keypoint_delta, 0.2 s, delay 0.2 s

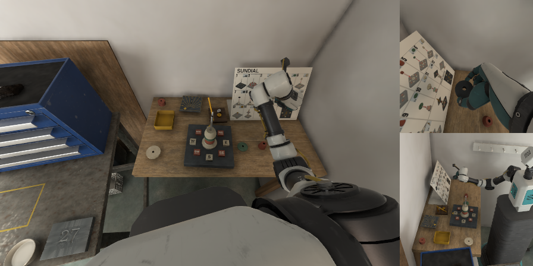R 403 462 496, 13 87 48, 97 0 -25, 31, tips 15 15 124, 16 76 125, 6 45 63, -10 42 56, -22 42 51. Base. Camera 679, 0 82 57, 100 0 0

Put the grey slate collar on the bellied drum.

R455475542445499475414499523t501515498i501486498m500500500r500500501l501500500 B500500500
